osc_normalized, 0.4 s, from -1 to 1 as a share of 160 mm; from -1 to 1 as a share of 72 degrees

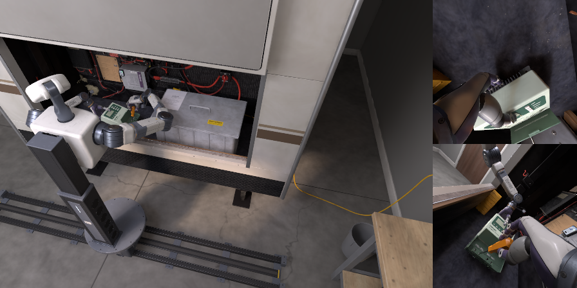R 584 -8 226, 4 32 -95, -13 94 31, 17, tips 14 30 124, 23 60 125, 6 64 125, -10 43 56, -22 42 51. L 613 237 98, 13 -95 -29, -2 -29 96, 66, tips 15 -7 124, 20 -88 126, 4 -88 125, -12 -88 122, -28 -96 107. Base. Camera -727 -955 1536, 65 16 -74, 26 -97 2

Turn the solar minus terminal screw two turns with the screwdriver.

[0.006, -0.020, 0.051, -0.002, -0.003, 0.011, 0.96, 0.000, 0.000, 0.000, 0.000, 0.000, 0.000, 0.000, 0.000, 0.000, 0.000, 0.000, 0.000, 0.000, 0.000, 0.000, 0.000, 0.000, 0.000, 0.000, 0.000, 0.000, -0.07, 0.000, 0.000, 0.000, 0.000, 0.000, 0.000, 0.000, 0.000, 0.000, 0.000, 0.000, 0.000, 0.000, 0.000, 0.000, 0.000, 0.000, 0.000]
